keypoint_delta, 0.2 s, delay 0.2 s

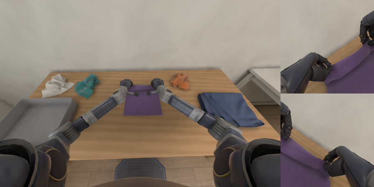R 107 574 533, -14 86 48, -7 -50 86, 0, tips 17 46 121, 25 58 127, 5 57 126, -13 49 122, -28 51 110. L -82 570 523, 13 86 49, -5 50 -87, 0, tips 20 -52 119, 29 -52 125, 4 -55 125, -13 -50 122, -28 -52 110. Base. Head 0 52. Camera 1428, 0 79 62, 100 0 0

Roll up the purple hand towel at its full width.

R501512471499495512499493511t503528484i495478489m500487493r500500500l500500500 L499513472502495510502493509t500479488i491516492m500510495r500499500l500501500 E501500
